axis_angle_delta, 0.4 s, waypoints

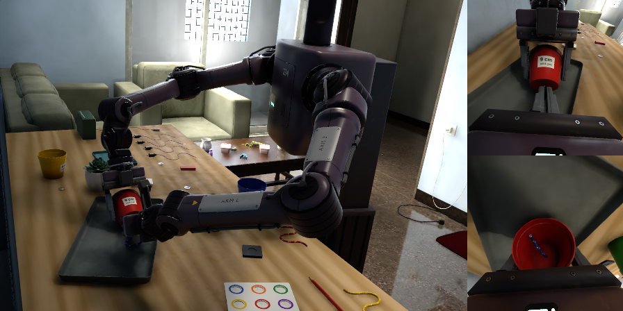R 524 2 38, -16 44 -88, -97 -25 5, 78. L 507 55 39, 23 -86 -46, -97 -26 0, 4. Base. Camera 534 1100 607, -24 -91 -33, -97 22 9

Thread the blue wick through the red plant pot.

right position: -0.1 0.0 -0.2; gripper: 8.8
left position: 0.0 0.0 0.0; rotation: -0.97 -0.24 0.02 0.5; gripper: 1.8
